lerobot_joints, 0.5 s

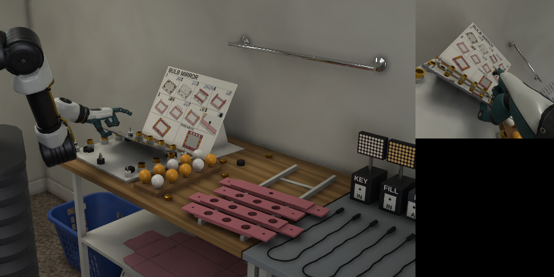R joints 16 13 74 -54 -76 79, 475 -485 111, 4 -50 -87, 25 -83 49, 44, tips 16 30 109, 15 134 103, 7 45 63, -10 43 56, -21 42 51. Torso joints 399. Base. Camera -1468 -140 779, 89 -32 -34, -34 -94 -1
{"j1.pos": 15.5, "j2.pos": 12.6, "j3.pos": 74.5, "j4.pos": -54.1, "j5.pos": -76.2, "j6.pos": 79.1, "grip.pos": 46, "thumb_x.pos": 15.9, "thumb_y.pos": 30.2, "thumb_z.pos": 109.2, "index_x.pos": 15.4, "index_y.pos": 134.3, "index_z.pos": 102.8, "middle_x.pos": 6.6, "middle_y.pos": 44.8, "middle_z.pos": 62.8, "ring_x.pos": -9.9, "ring_y.pos": 42.6, "ring_z.pos": 55.7, "little_x.pos": -21.5, "little_y.pos": 42.2, "little_z.pos": 50.6, "t1.pos": 398.7, "forward.pos": 0.0, "left.pos": 0.0, "turn_left.pos": 0.0}

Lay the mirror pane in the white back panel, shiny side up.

{"j1.pos": 21.6, "j2.pos": 10.8, "j3.pos": 63.8, "j4.pos": -46.5, "j5.pos": -83.9, "j6.pos": 86.4, "grip.pos": 48, "thumb_x.pos": 16.0, "thumb_y.pos": 31.4, "thumb_z.pos": 108.8, "index_x.pos": 16.5, "index_y.pos": 140.0, "index_z.pos": 98.2, "middle_x.pos": 6.6, "middle_y.pos": 44.8, "middle_z.pos": 63.1, "ring_x.pos": -10.1, "ring_y.pos": 42.8, "ring_z.pos": 55.6, "little_x.pos": -21.4, "little_y.pos": 41.7, "little_z.pos": 50.8, "t1.pos": 398.8, "forward.pos": 0.0, "left.pos": 0.0, "turn_left.pos": 0.0}
